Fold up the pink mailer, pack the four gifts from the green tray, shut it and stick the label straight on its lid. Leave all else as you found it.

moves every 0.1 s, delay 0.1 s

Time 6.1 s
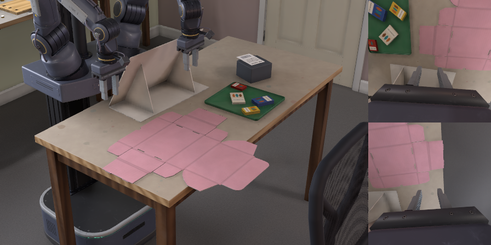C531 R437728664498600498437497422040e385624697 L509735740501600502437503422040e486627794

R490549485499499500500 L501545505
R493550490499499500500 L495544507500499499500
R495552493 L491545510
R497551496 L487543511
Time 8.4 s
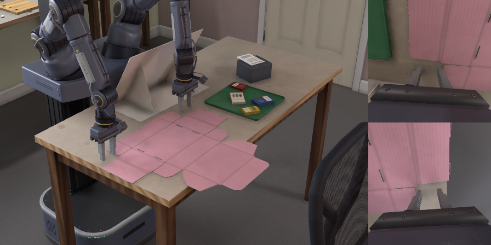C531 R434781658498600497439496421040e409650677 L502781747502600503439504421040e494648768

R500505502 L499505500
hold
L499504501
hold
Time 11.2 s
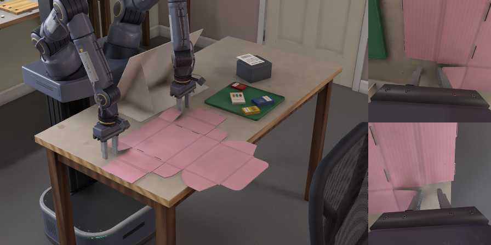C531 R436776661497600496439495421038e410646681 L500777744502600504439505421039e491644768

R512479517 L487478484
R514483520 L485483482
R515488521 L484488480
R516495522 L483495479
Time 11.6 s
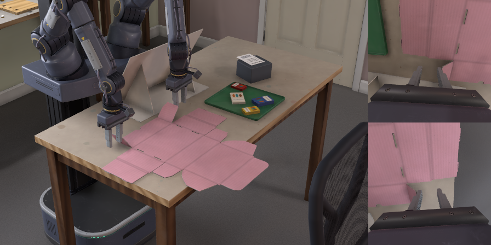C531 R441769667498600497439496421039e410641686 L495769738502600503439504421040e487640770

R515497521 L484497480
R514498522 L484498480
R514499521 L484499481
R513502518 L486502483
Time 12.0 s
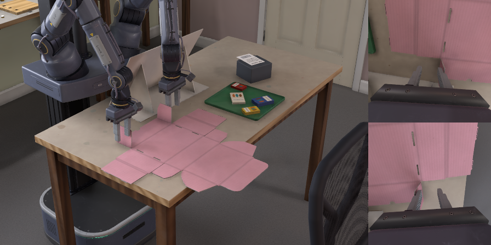C531 R447769676498600497439496421039e415640691 L488769729502600503439504421040e482641765

R510505515 L490505487
R509507513 L491508489
R508510512 L491510490
R507512510 L492512491
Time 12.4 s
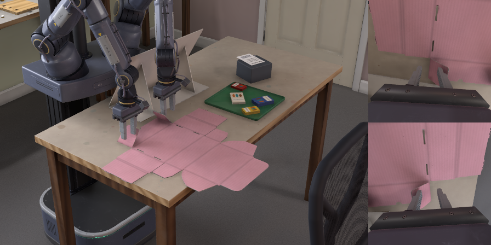C531 R451772681498600497439496421039e421642694 L484772724502600503439504421040e480644760

R505514509 L493514492
R504514507 L495515494
R503514506 L496515496
R501510503 L498509498
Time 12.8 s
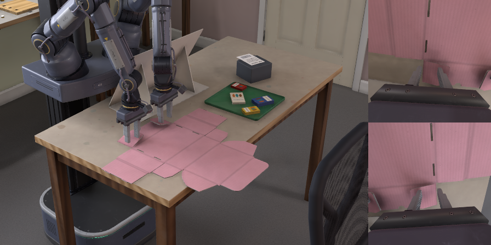C531 R454778684498600497439496421039e426646695 L482778721502600503439504421040e479649754

R500504502 L499504500
hold
hold
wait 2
R498491499 L501491503
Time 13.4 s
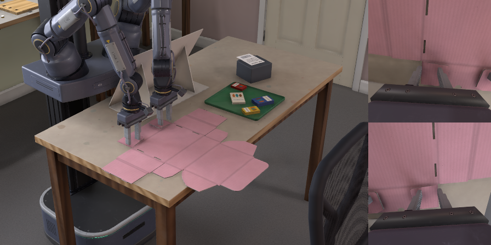C531 R454779684498600497439496421039e427647695 L482779721502600503439503421040e479650754

R496481496 L503481506
R493470492e475481495 L506470510501500502500
R490464489 L508464513503500504500
R490462488 L510463513504500505500
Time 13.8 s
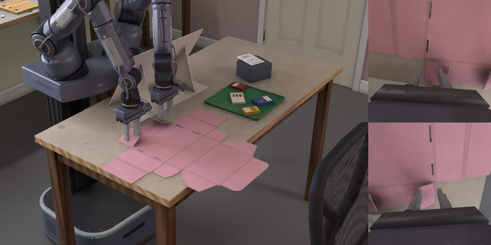C531 R452770681498600497439496421039e418640694 L484770723500600504439503421040e482643762

R490467490499500499500 L508466512504500505500
R489479499496499494500 L504478507502500504500
R488491508493499488500 L500491502499500502500
R488497514491500485500 L498498499498500501500
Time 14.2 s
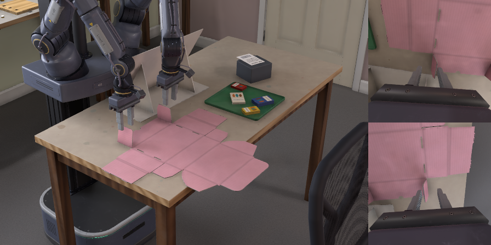C531 R448759679504600493439497421040e408631697 L487759727494600508439503421040e485638770

R488498514492500485500 L498498498
R492498510495500490500 L499498499499499501500
hold
hold
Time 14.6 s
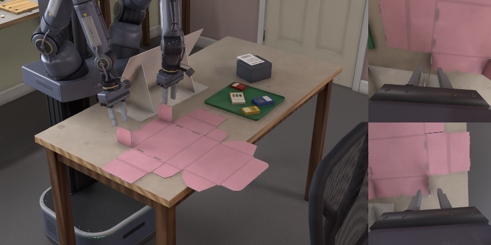C531 R444758684521597484439500421040e410627706 L486759726493600506439500421040e485638771

L499500500
hold
hold
R500499501 L499499501
L498499502
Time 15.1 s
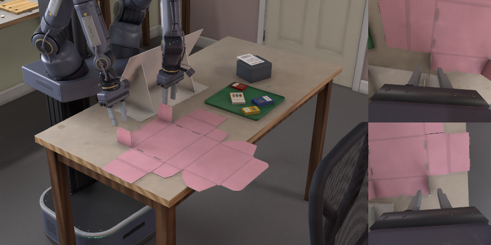C531 R444759683520597484439500421040e410628706 L486759726493600505439500420040e485638771

hold
hold
hold
R501507500501500501500 L499507499500501496500
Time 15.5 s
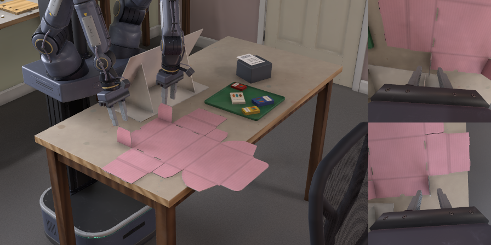C531 R444758683520597484439500421040e410627706 L486759726493600505439500420040e485638771

R503514499502500502500 L498514497501501492500
R503518498502500503500 L497518496501502489500
R503519498502500503500 L497519497501501488500
R504523497503500504500 L497523499501501486500
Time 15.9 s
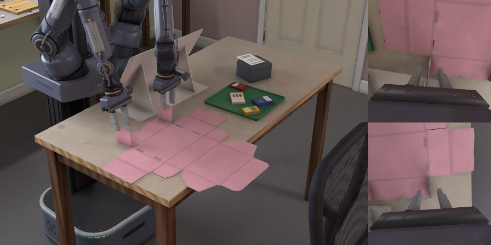C531 R445765683517598487439500421040e416633702 L485765725506600507439509422040e476640761

R506526496504500505500 L497527500502502485500
R505521497503501504500 L497521500501502488500
R503512499 L498511501500501493500
R501503501500500501500 L500503501500500497500
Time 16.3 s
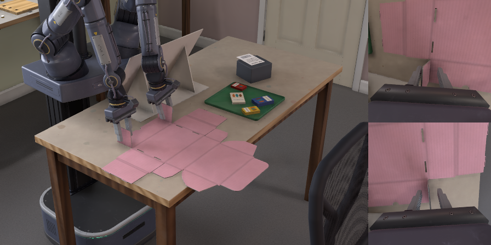C531 R447774681512599491438500421040e421640696 L484774724523597508439520423040e462645750

R500500501
L500500501
R499499501500500500460 L499499501500500500460
R499499501
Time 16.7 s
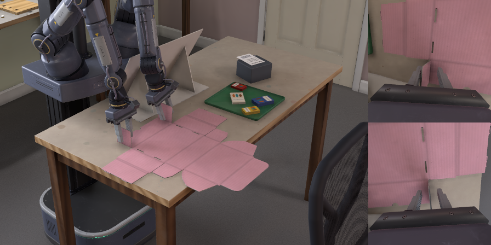C531 R448774681511599491438500421040e421641695 L484774724524597508440521423040e461645750

hold
hold
hold
hold
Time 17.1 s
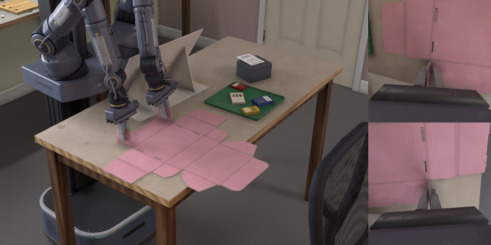C531 R448774681511599491439500421002e421641695 L484774724524597508440521423004e461645750

hold
R499499500500500500500
hold
hold
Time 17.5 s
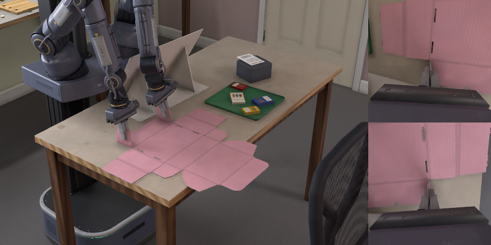C531 R448774681511599492439500421002e420641695 L484774724523597508440521423002e461645750

R499498499503500506500 L501499502502500507500
R499496498508501512500 L502497501504500515500
R500495497511501514500 L504496500505500519500
R499495497511501515500 L503496500505500520500
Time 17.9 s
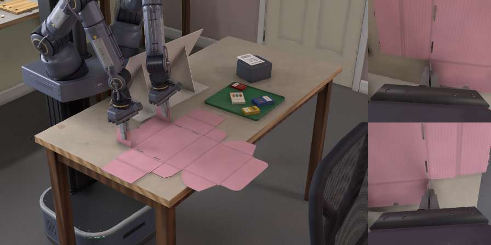C531 R448773680497600504438501421002e415643687 L485773724504599512437512424002e476647755

R497496498510501515500 L501497500505499519500e549519519
R496496498510501515500 L501497500506499519500
R496497498511501515500 L501498499507499520500
R496497497512501516500 L500498498509499520500
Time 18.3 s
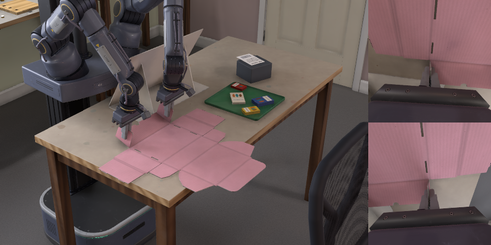C531 R447771679480596517437500422002e416650682 L485772723482597518436502423002e493654761

R497498497512501516500 L499499498511500518500
R496498496512501516500 L499499498513501517500
R496499496512501516500 L498499497513501516500
R496499496512501516500 L498500497514501516500
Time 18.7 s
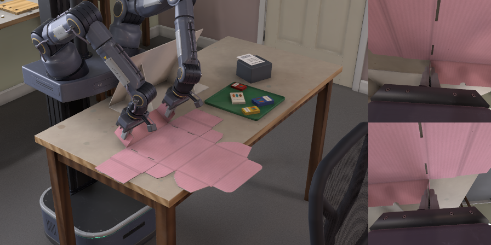C531 R446771678460585534436501423002e421662678 L485772721460586533436500423002e499668758

R496500497512501516500 L498500497514502516500
R496500497512501515500 L499500497513502516500
R495500497510501512500 L497500498510501513500
R494501498506500508500 L496500499507501508500
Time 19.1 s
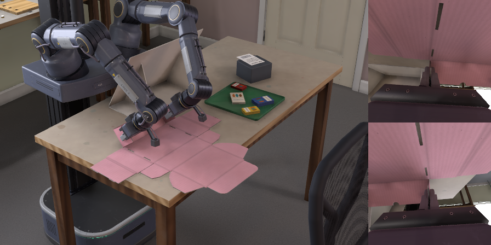C531 R446770676446569548434501425002e427676676 L484772719445569547435500424002e499685752

R492500500498500499500 L495500500499502499500
R490500502491501491500 L494499501492502491500
R489500503487501486500e478461498 L493498502488501486500
R489500502487501486500 L493499502488501486500
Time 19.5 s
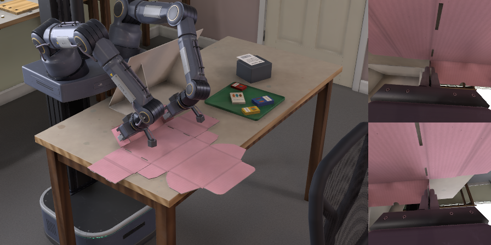C531 R442771677455579541433500426002e422668675 L482772719454579541434500425002e498677753

R490501502487501486500 L494499501488502486500
R491501502486500486500 L495499502487502485500
R491502503486500486500 L495500502487501485500
R492502503488500487538 L495500503488501487538
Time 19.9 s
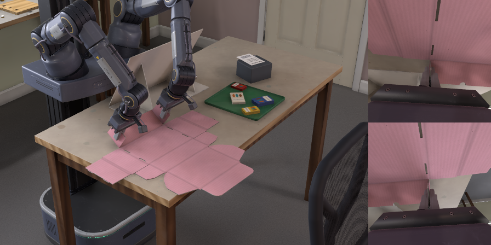C531 R440771678470592527433500426002e414654678 L480772719470591527433500426002e494661757

R494501502492500491500 L496500502492501491500
hold
hold
hold
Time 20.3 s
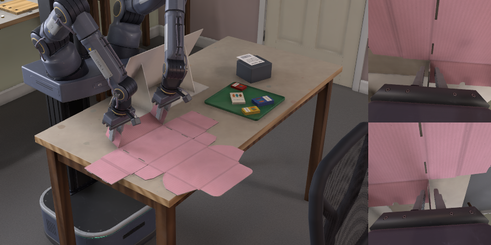C531 R438771678478595521433500426036e411649679 L479772720477595521432500426039e492656758

R499499501
R499499501
hold
hold
R505497496496500495500 L504496497496500495500
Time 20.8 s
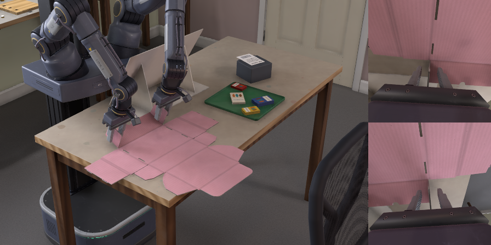C531 R438771678477595521433500426040e411649679 L479772720477595521432500427040e492656758

R511494491491500491500 L508492494492500491500
R513492489489500488500 L510489492489500488500
R515492488489500488500 L512491490489500488500
R522494478490501489500 L523493482490500489500
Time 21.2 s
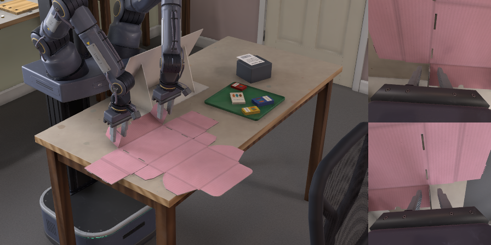C531 R443769673492599508433500426040e409644683 L483769716491599508432500427040e487649760

R529496466492500491500 L536496476492500491500
R524499455495500495500 L548498482496500494500
R514500449 L553500493499500497500
R508499446498500500500 L556499499
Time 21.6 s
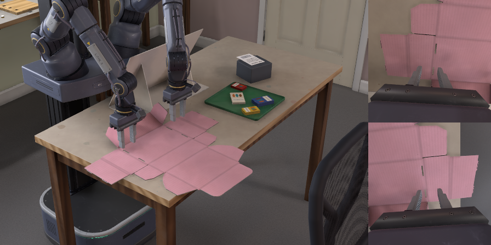C531 R452768656500600500432499426040e409648679 L501768709500600501432501426040e490651760

R507499447 L554499500500500499500
R507500447499500501500 L555500500501500499500
R506502448499500501500 L553502500501500499500
R506510456 L546510500501500499500
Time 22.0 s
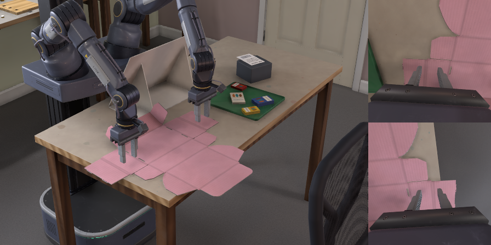C531 R455769633498600499433498426040e409659672 L524769708501600502432502427040e499660763

R505516466498500500500 L535516500
R503513481 L519513500
L507505501500500499500
R499499501
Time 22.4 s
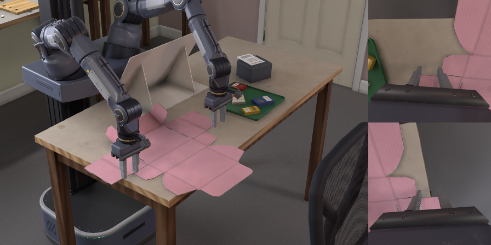C531 R456773624498600497433497426040e411667668 L534773708502600503432503427040e503667762

hold
R500501501 L499501500
R504513501500500501500 L498513499500499499500
R506524502 L496524499499498499500e504519494
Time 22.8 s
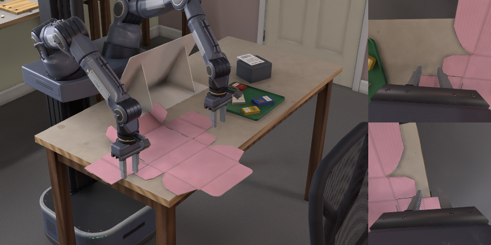C531 R457775624498600497433496426040e412669668 L533775707503600503432504426040e502669761

R506522504 L496522498
R504511504500499500500 L496511498
R503502506 L495502496500500500500
R504501507 L495500496
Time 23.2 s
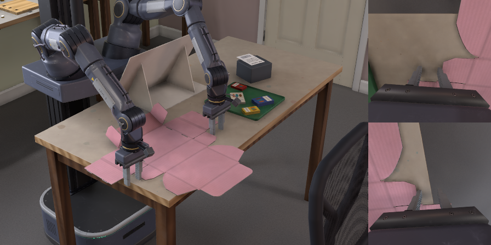C531 R458781624497600497433496426040e414674668 L532781706503600502433504426040e503673759

L496500497
R503500506 L497499498
R503497506 L497496498
R504492506 L497491498
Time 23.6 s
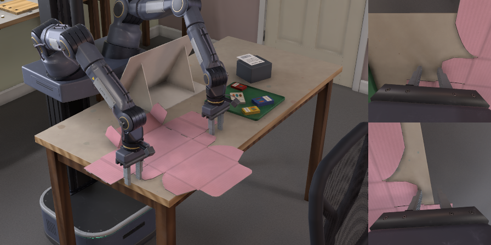C531 R459781625497600497433495426039e415673668 L532781706503600503433505425039e502673759

R504485506501500499500 L495485496
R505480508 L493480494
R508477511 L491477492
R509478512 L491478491
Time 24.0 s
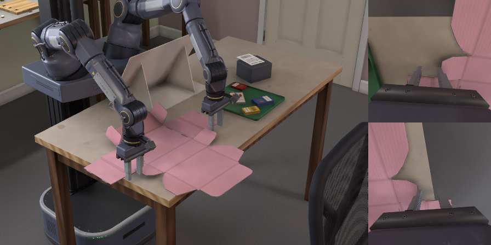C531 R460774626497600496433495426039e414668670 L530774705504600504433505426039e501668759

R503485506 L496485497
R496496497 L503496505
R490510491 L509510512
R490519490 L510519512
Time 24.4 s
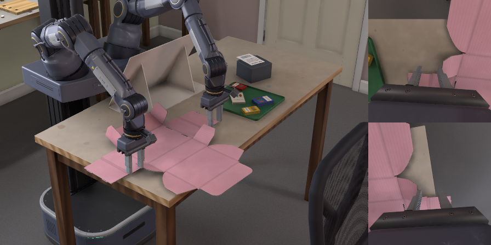C531 R459772625497600497433496426040e413668670 L531772705503600503433504426040e501667761

R495523496 L504523506
R500520502 L498520500
R504511507 L494511495
R506501509 L493501494
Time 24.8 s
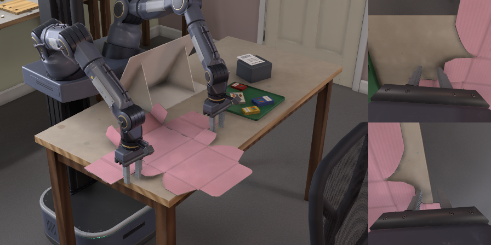C531 R459781625497600498433497426040e414673668 L531780706503600503433504426040e502672759

R507488509 L493489493
R509480512 L491480491
R511478515 L488477488
R513479517 L486478486
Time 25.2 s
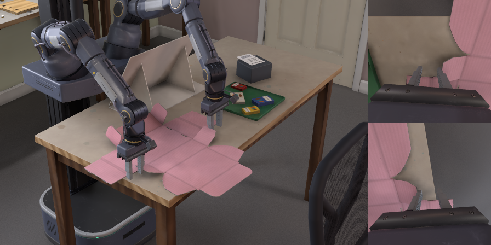C531 R461774627497600497433496426039e415668671 L529774703503600503433505426039e500669759

R515484519 L484483483
R516488521 L483488482
R517494522 L481494480
R516496520 L483497482
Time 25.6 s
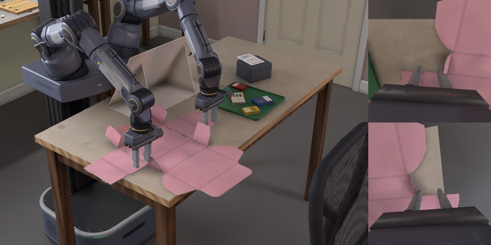C531 R467769634497600497433496426040e418664674 L523769696503600503433504426040e496667756

R517497521 L482497482
R516499520e510502506 L483499483
R514502518e509504504 L485502485
R511505515 L488505487
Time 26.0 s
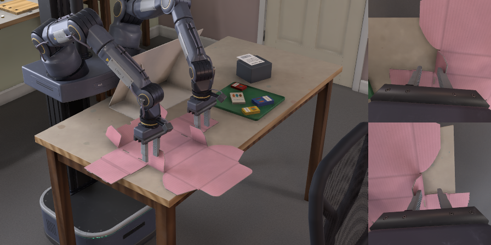C531 R474769642497600497433496426040e421663677 L516769689503600503433504426040e492669751

R509508513 L489507489
R508509511 L491509491
R507511510 L492511492
R507513509 L493514493
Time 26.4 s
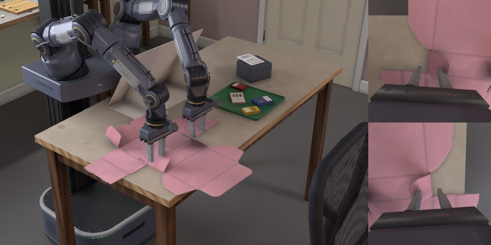C531 R478773646497600497433496426040e425666678 L513773685503600503433504426040e489674747

R505515507 L494515495
R504514505 L496515497
R502509503 L497509499
R500504502 L499504500
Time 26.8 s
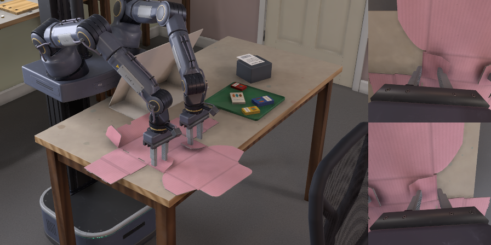C531 R480779648497600498433496426040e428670679 L511779683503600503433504426040e488679745

hold
L500500501
hold
hold
R498491499 L501491503
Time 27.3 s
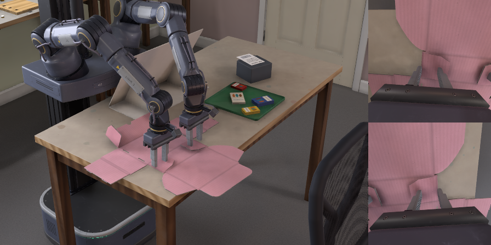C531 R480779648498600497433497426040e427670678 L511779683503600503433504426040e488679745

R496481497 L503480506
R492469493 L507469509
R490464491 L509464512
R489462489 L510463513
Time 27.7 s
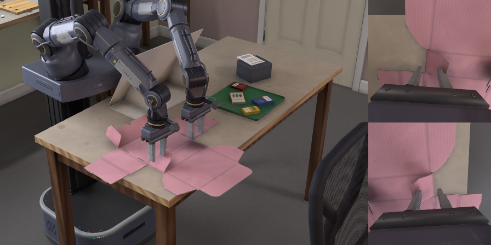C531 R477768645498600497433497426040e423663679 L514768686503600502433504426040e490670749

R491467488 L511467512
R497478478498500498500 L521479507497500497500
R504492467495500495500 L533492501494500493500
R507500462494500494500 L540499498492500491500
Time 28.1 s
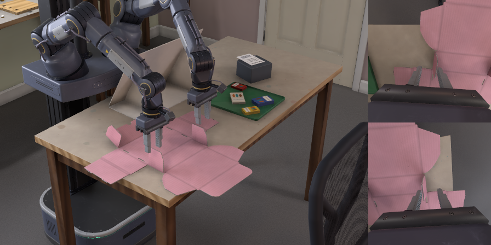C531 R476759636501600495433496426040e419660677 L522759688507600498433504425040e492664754

R509500461494500494500 L541499497492500491500
R509499462494500493500 L540498498492500491500
R509499461494500493500 L540499498492500490500
R507502463494500494500 L539502498492500491500
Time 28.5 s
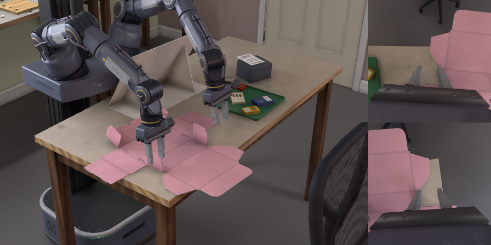C531 R479759620510599486433497426040e419667673 L539759686520597487434504425040e495665756

R508506463494500494500 L538506498492500491500
R507515468494500493500 L533515499492500491500
R506522476494500493500 L524523498492500491500e508518500
R503525485495500494500 L515526499493500492500
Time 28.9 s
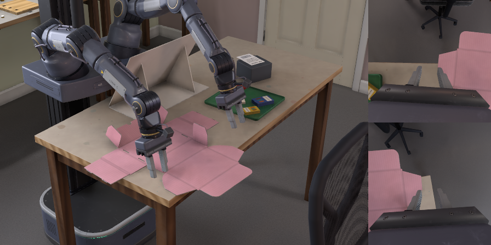C531 R482765606518596479432497426040e419678669 L553765685532592476434503425040e499670757

R502522494496500495500 L507522499494500494500
R501514499497500497500 L502513500496500496500
R499507501 L500507501498500497500
hold
